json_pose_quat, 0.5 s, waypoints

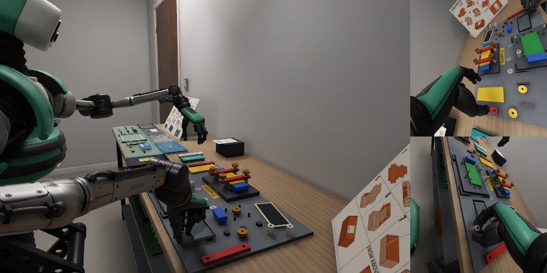R 376 -218 38, 1 0 -100, 64 77 1, 18, tips 15 30 124, 24 62 126, 6 63 125, -10 40 66, -22 39 60. L 579 228 148, 1 -1 -100, -50 87 -1, 65, tips 15 -7 124, 24 -87 125, 6 -87 125, -10 -40 66, -21 -39 60. Base. Camera 212 -714 400, 40 89 -23, 91 -41 1
{"right": {"position": [0.376, -0.218, 0.038], "rotation": [0.004, 0.339, 0.941, 0.004], "gripper": 0.018, "thumb": [0.015, 0.030, 0.124], "index": [0.024, 0.062, 0.126], "middle": [0.006, 0.063, 0.125], "ring": [-0.010, 0.040, 0.066], "little": [-0.022, 0.039, 0.060]}, "left": {"position": [0.579, 0.228, 0.148], "rotation": [0.003, -0.256, 0.967, -0.006], "gripper": 0.065, "thumb": [0.015, -0.007, 0.124], "index": [0.024, -0.087, 0.125], "middle": [0.006, -0.087, 0.125], "ring": [-0.010, -0.040, 0.066], "little": [-0.021, -0.039, 0.060]}, "base": [0.000, 0.000, 0.000]}

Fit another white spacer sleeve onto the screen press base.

{"right": {"position": [0.376, -0.218, 0.036], "rotation": [0.004, 0.339, 0.941, 0.003], "gripper": 0.000, "thumb": [0.015, 0.031, 0.124], "index": [0.024, 0.057, 0.125], "middle": [0.006, 0.053, 0.126], "ring": [-0.010, 0.040, 0.065], "little": [-0.021, 0.039, 0.060]}, "left": {"thumb": [0.015, -0.006, 0.125], "ring": [-0.010, -0.040, 0.065]}}
